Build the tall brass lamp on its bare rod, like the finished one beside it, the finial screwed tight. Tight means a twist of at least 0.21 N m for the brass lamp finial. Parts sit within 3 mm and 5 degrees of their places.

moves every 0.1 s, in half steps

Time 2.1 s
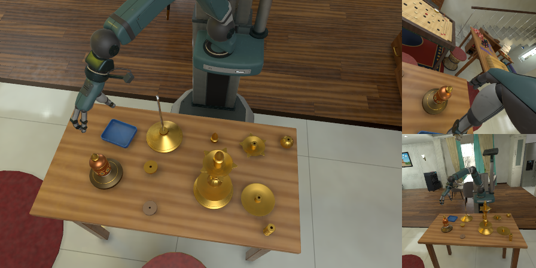C560 R425691368500600500435500424096t515488623i521606624m504606625e499628459

hold
R500498500
R500490500e500492500
R500482500e500480500
R500472500e500470500
R500466500e500464500
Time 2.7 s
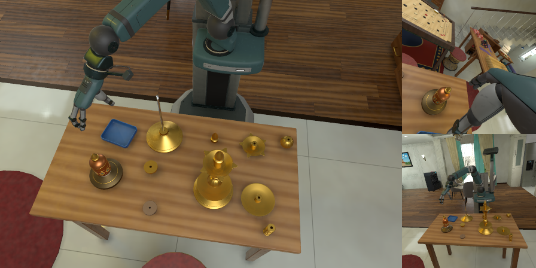C560 R425687368500600500435500424096t515488623i521606624m504606625e499624459

R500456500e500460500
R500448500e500456500
R500446500e500456500
R500454500e500456500
R500456500e500456500
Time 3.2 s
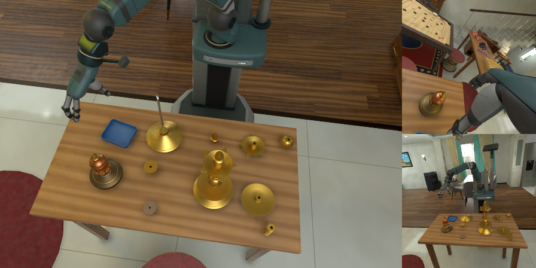C560 R425675368500600500435500424096t515488623i521606624m504606625e499613459

R500456500e500456500
R500456500e500456500
R500460500e500456500
R500458500e500456500
R500454500e500456500
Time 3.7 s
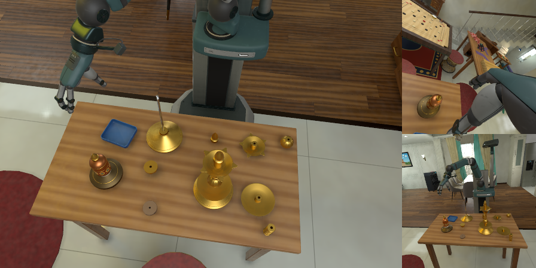C560 R425664368500600500435500424096t515488623i521606624m504606625e499602459

R500456500e500456500
R500456500e500456500
R500458500e500456500
R500456500e500456500
R500458500e500456500
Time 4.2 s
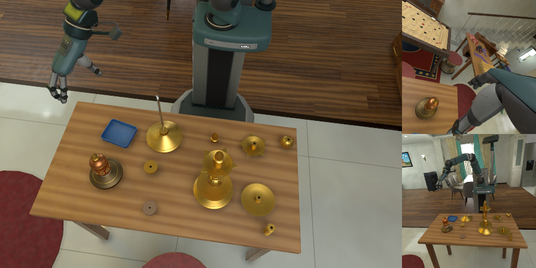C560 R425652368500600500435500424096t515488623i521606624m504606625e499590459

R500456500e500456500
R500456500e500456500
R500456500e500456500
R500456500e500456500
R500456500e500456500
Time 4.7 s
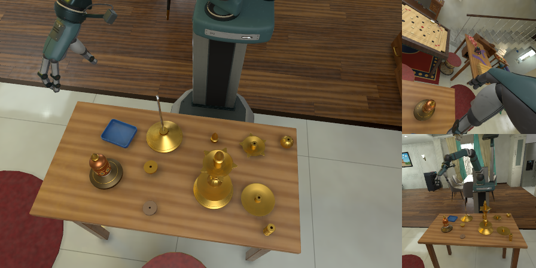C560 R425642368500600500435500424096t515488623i521606624m504606625e499579459

R500456500e500456500
R500456500e500456500
R500456500e500456500
R500458500e500456500
R500460500e500456500
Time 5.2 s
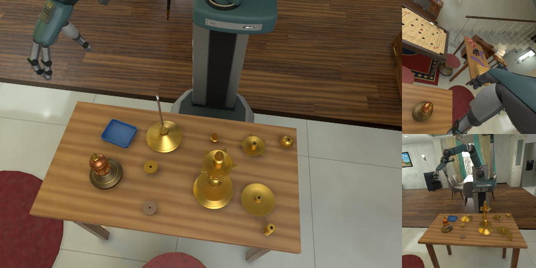C560 R425629368500600500435500424096t515488623i521606624m504606625e499567459

R500464500e500456500
R500470500e500460500
R500480500e500474500
R500490500e500488500
hold
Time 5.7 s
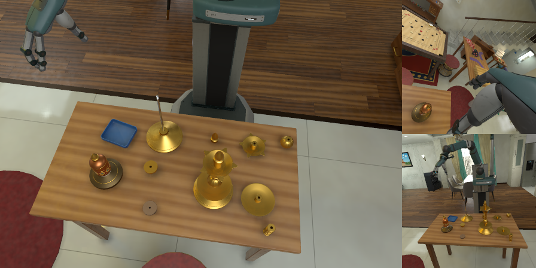C560 R425623368500600500435500424096t515488623i521606624m504606625e499559459

hold
hold
B500500503
B500500510
B500500521
R503498500 B500500531
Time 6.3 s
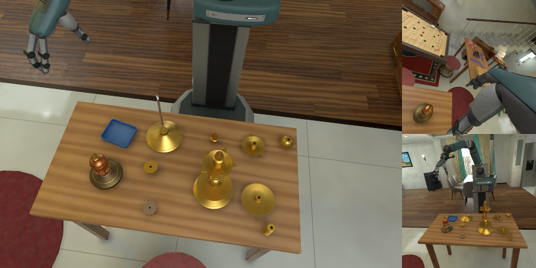C560 R428623365500600500437500423096t515488623i521606624m504606625e500559458

B500500540
R503500500 B500500549
B500500557
R501500498 B500500564
B500500570
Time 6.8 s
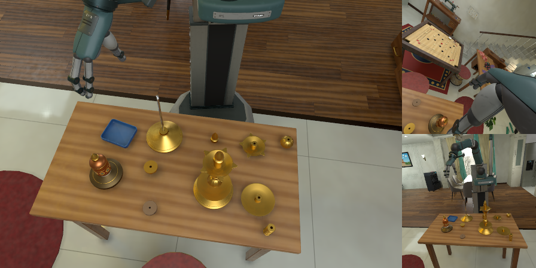C560 R455623350500600500452500412096t515488623i521606624m504606625e509559454

B500500576
B500500580
R503498500 B500500583
B500500584
B500500585
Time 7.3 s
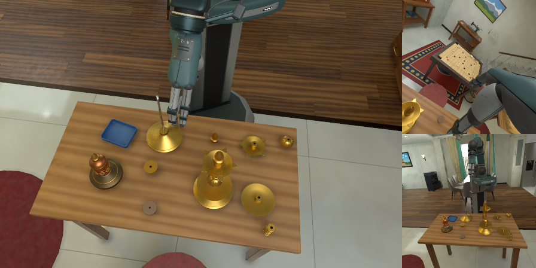C560 R497623337500600500476500403096t515488623i521606624m504606625e523559451

B500500585
B500500583
R500500500 B500500580
B500500576
B500500571
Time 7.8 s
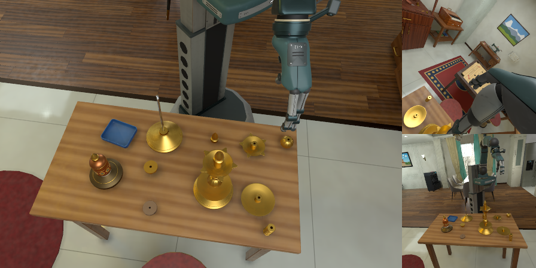C560 R552623336500600500508500400096t515488623i521606624m504606625e539559452

B500500565
R500500500 B500500557
B500500549
R497500500 B500500540
B500500532
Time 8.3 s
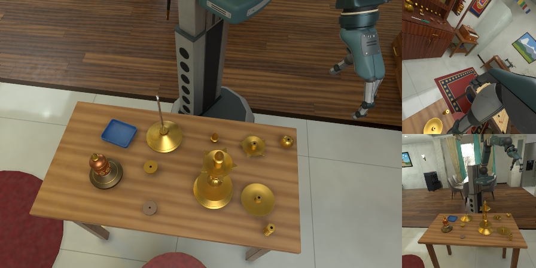C560 R584623345500600500528500404096t515488623i521606624m504606625e548559456

B500500522
B500500512
R498500499 B504500500
B516500487
B532499472
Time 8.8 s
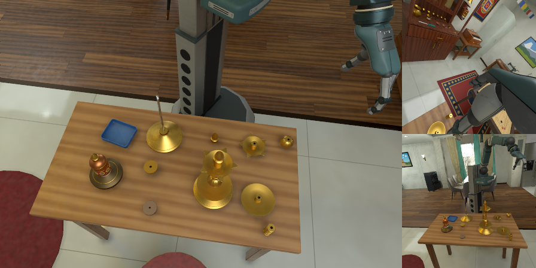C560 R590622346500600500531500405096t515488623i521606624m504606625e552559455

R505504494 B546498461
B553498456
B552498458
R497498500 B544499464
B531499474
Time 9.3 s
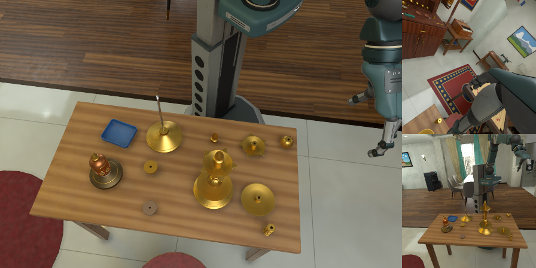C560 R586623321500600500517500401096t515488623i521606624m504606625e563559436

R497498503
R498496506
hold
hold
R504504495
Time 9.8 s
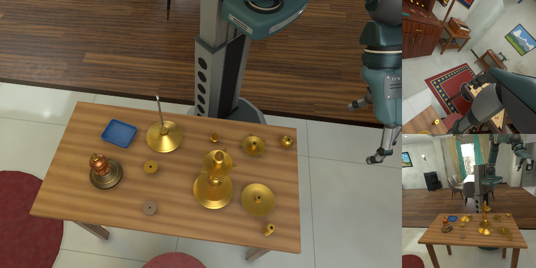C560 R584622319500600500515500401096t515488623i521606624m504606625e564559433

hold
hold
hold
hold
hold
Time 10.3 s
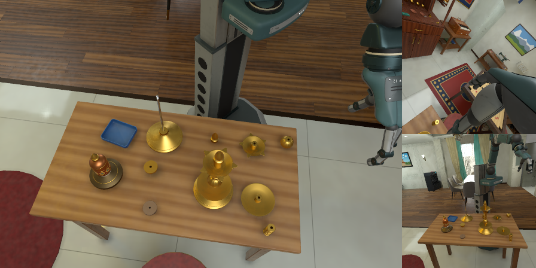C560 R585623318500600500515500401096t515488623i521606624m504606625e564559433

R500500500
R497504503t500511501i500489501m500488500
R495512503500504497500
R489528507501508496500t500513501i500487501m500488500
R481546513501512493500t500512500i500489500m500488500
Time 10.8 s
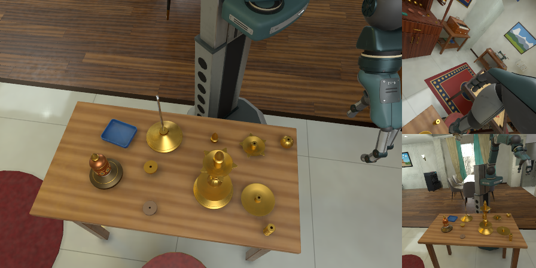C560 R584625319501600500512500401080t515499624i521594626m504595625e564559434

R475566518500518490500t500512500i500489500m500488500
R467584522500524487500t500503500i500502500m500498500
R465596523499526486500t500509500i500496500m500498500
R465606523497526485500t500504500m500496500
R467608522497526485500t500503500i500498500m500495500
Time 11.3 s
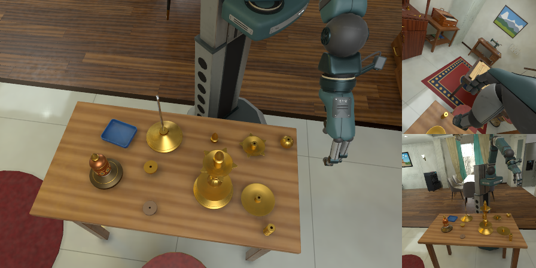C560 R577647324513599498492499400058t515512625i521584626m504585625e562559434

R469612519497524485500t500501500i500497500m500496500
R472612516496522486500t500509499i500495499m500498499
R473612514495520488500t500500499i500497500m500499500
R475614511495520488500t500506500i500497500m500497500
R478614508492518488500t500495500i500501500m500500501
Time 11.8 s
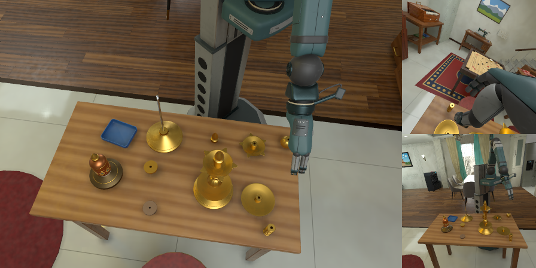C560 R570676328524597491472498404050t515516624i521581626m504581625e560565423

R476614507492518488500m500501500
R476614507492518488500
R472612506493520486500
R467612509493522486500
R461610509493522486500
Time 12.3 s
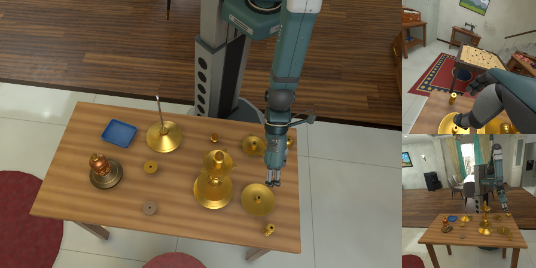C560 R565703329532593481457496410054t515512624i521581625m504582625e558581406

R459610513493522486500
R457608511494524485500
R457604511494524485500
R461596509495520488500
R472582506496516489500
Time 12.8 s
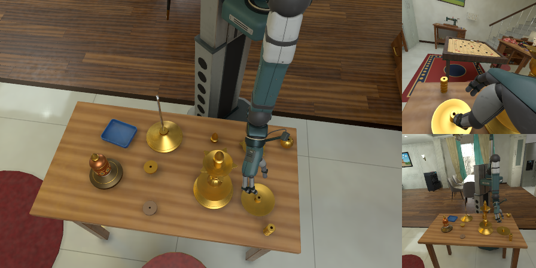C560 R555733331539587468438499422054t515512624i521581625m504582625e552604393

R483560502498510493500
R493540499
R497520497498502499500
R498508499
R500500500500500500500
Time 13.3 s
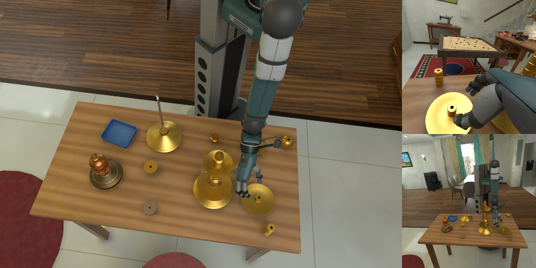C560 R553743331540585465434500425054t515512624i521581625m504582625e550613390

R500500500
hold
R501504498t500506500i500495500m500495500
R507510495500498500500
R513522490i500495500m500495500
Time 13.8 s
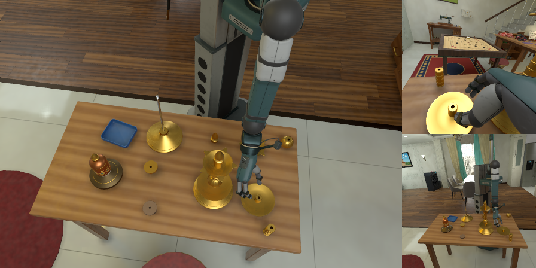C560 R553744330540585465435500424045t515517624i521577625m504578625e550614389

R517536486500496500500t500504500i500495500m500495500
R520542482500496500500t500503500i500495500m500495500
R520542485500496500500t500503500i500495500m500495500
R517534488500496500500t500503500i500495500m500495500
R512524492t500503500i500495500m500495500
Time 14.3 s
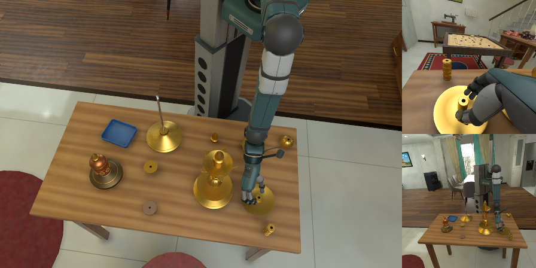C560 R558754326541585467437500422034t515521624i521570625m504570625e553624387

R505514494t500504500i500495500m500495500
R503506497i500495500m500495500
Rt500504500i500495500m500495500
Rt500504500i500495500m500495500
Rt500504500i500495500m500495500
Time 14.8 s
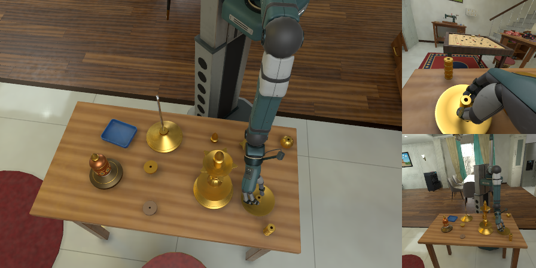C560 R559755326542585467438500422023t516526624i521564626m504564625e554626387

Rt500504500i500500499m500495500
Rt500504500i500501500m500501500
Rt500503499i500496499m500499499
Rt500509497i500491498m500496498
Rt501516495i499486496m500493497
Rt501518494m500493497
R500494500t501518495i499487496m500494498
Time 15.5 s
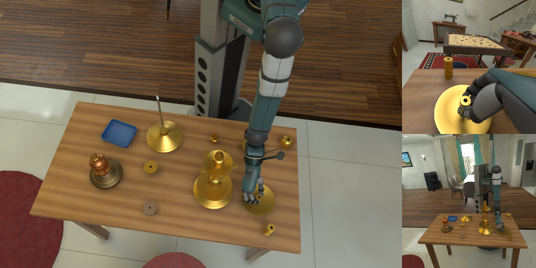C560 R559755326542585467438500422016t515529624i521560625m504560625e554626387

R500486500
R499470504t502518495
R498450512500498503500
R494434526502498504500
R491426549502496507500
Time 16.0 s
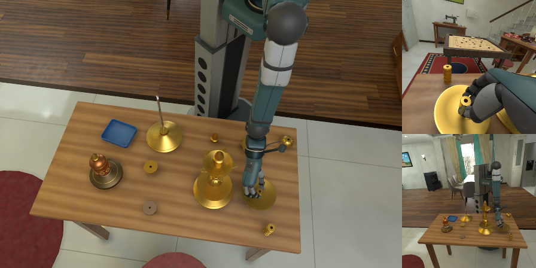C560 R558744330540586468438500421015t514529624i521560626m504560625e553617389

R487428569505494509500
R484432580507494511500
R480434584507496511500
R475436583507496511500t504518494
R469436581508500509500
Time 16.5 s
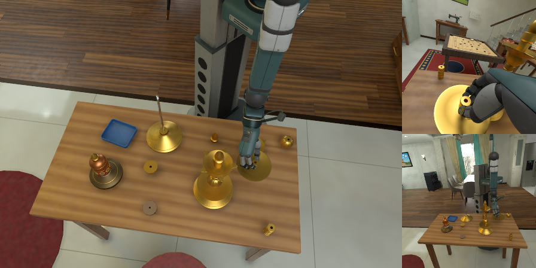C560 R552729349534590473442498419015t514529624i521560626m504560625e550596396

R463434576508502506500
R456430570506506505500
R448428563506510505500
R440426554506514502500
R432424545504520501500
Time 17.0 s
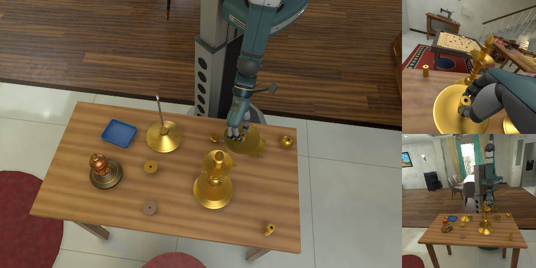C560 R538710367527593476435500424015t515530624i521561626m504559625e544576412

R425424537503522500500i499486495
R421426530503526497500
R414428525501528496500
R413430521500528497500
R408434520498530496500
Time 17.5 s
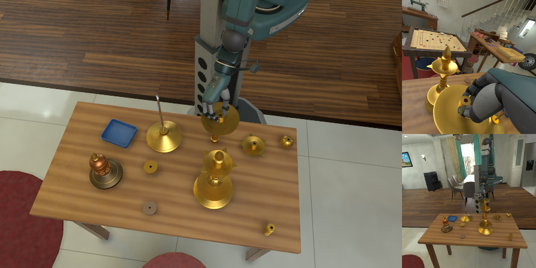C560 R520693373524593471421502439015t515530624i521561626m504559625e540561433

R405438520495532496500
R403444524495532496500
R400450527494532498500
R396458531491534498500
R394466537491536498500
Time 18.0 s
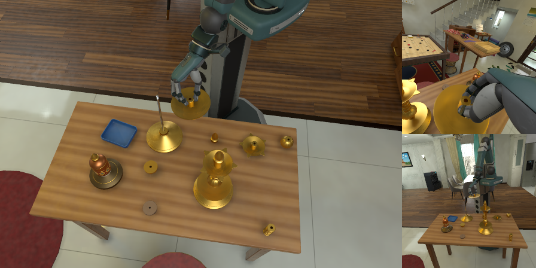C560 R494679379517590459406503467015t515530624i521561626m504559625e539556446

R396476541490536500500
R402488546489534501500
R413498545489530501500
R429504540490524502500
R447508529493518502500
